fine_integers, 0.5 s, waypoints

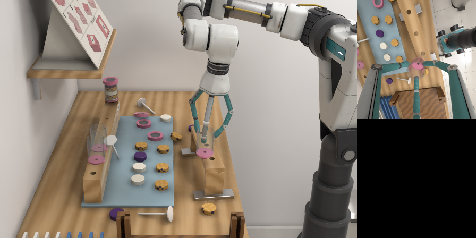R 408 -19 203, 9 -11 -99, -62 77 -14, 46, tips 0 -29 199, 25 15 200, -26 15 199. Base. Camera 684 1235 868, -14 -89 -43, -99 15 1
40844,-1882,20333,-10255,29057,-2044,4601,0,-2922,19870,2532,1473,19957,-2556,1512,19931,0,0,0

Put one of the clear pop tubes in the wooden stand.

39783,-2326,19931,-10287,29139,-2024,3129,0,-1613,19561,723,426,19415,-757,520,19388,15,1,-3
